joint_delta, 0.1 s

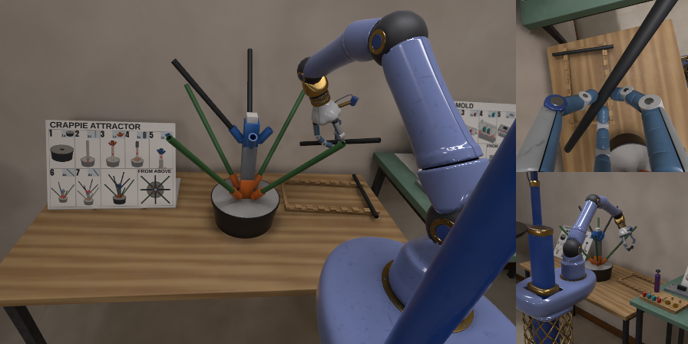R joints -14 40 -7 80 -26 71 -114, 582 -29 293, -6 -49 -87, -70 64 -32, 21, tips 0 -15 146, 17 11 147, -16 11 147. Torso joints 567. Base. Camera -218 419 704, 82 -20 -53, -19 -98 8

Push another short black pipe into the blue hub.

R438458509507428569438485t500515492i495490496m508488494 B500500500
